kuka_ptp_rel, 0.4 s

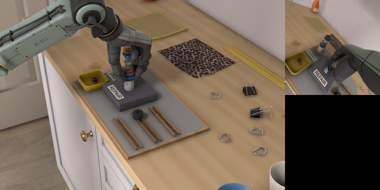R joints 9 3 114 23 -88 -36, 548 21 982, 0 0 -100, 85 53 0, 26, tips 19 34 149, 31 80 150, 8 78 150, -14 51 67. Torso joints 781. Camera 369 -949 1582, 18 81 -56, 97 -23 -2

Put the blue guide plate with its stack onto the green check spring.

GRIP(35.2)
SET_thumb({thumb_x -0.2, thumb_y -5.3, thumb_z 0.2})
SET_index({index_x 0.1, index_y 5.5, index_z 0.2})
SET_middle({middle_x 0.0, middle_y 5.2, middle_z 0.1})
